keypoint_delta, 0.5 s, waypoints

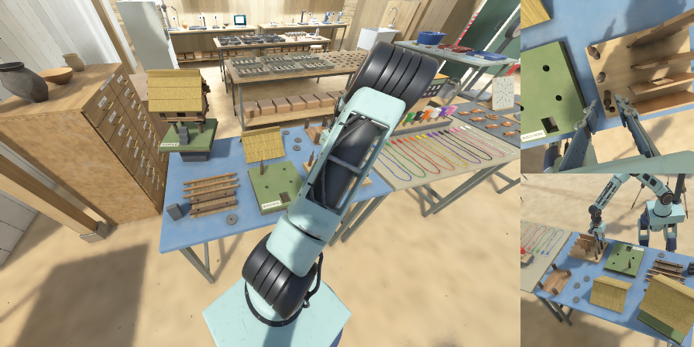R 295 557 572, 0 100 0, 96 0 27, 36. Base. Head -39 47. Camera 652, 0 73 69, 100 0 0

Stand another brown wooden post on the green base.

R500536501499501500499501500
